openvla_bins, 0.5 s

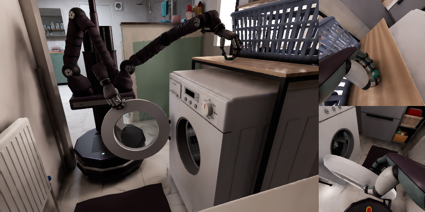R -233 -11 1048, 41 71 57, 24 51 -82, 37, tips 16 16 140, 22 68 140, 5 68 141, -12 67 136, -27 65 121. L 386 -271 919, 24 92 32, -53 -16 83, 28, tips 15 -22 140, 21 -66 141, 4 -62 141, -13 -58 136, -28 -61 121. Camera 1051, -2 -93 -36

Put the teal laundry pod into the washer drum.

128 128 128 128 128 128 49 128 128 128 128 128 128 128 128 128 128 128 128 128 128 128 128 128 128 128 128 128 12 129 118 126 128 134 126 128 132 127 128 129 128 128 129 128
